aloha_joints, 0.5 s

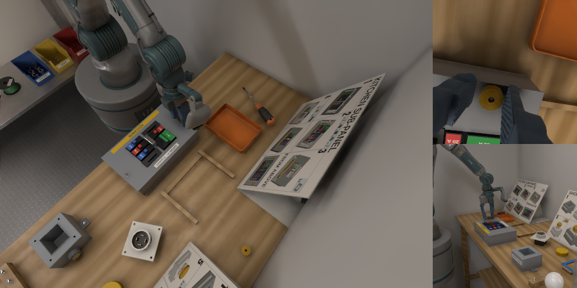R joints 3 8 129 0 37 90, 435 -22 83, 10 -1 -99, 99 -4 10, 33. Torso joints 103. Base. Camera 781 -261 713, -30 34 -89, 76 65 -1
[0.053, 0.133, 2.253, -0.004, 0.653, 1.563, 0.37, 0.103, 0.000, 0.000, 0.000]

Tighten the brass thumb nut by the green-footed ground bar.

[0.084, 0.149, 2.231, 0.145, 0.732, 0.275, 0.37, 0.103, 0.000, 0.000, 0.000]
